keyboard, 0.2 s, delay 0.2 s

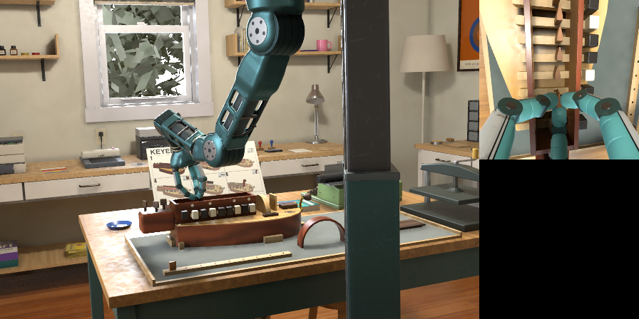R -142 347 1660, 27 96 -10, -14 -7 -99, 4, tips 0 -10 151, 9 5 151, -9 5 151. Base. Camera 503, 0 14 99, 100 3 0

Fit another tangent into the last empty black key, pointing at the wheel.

> d1 f9 l1 x4
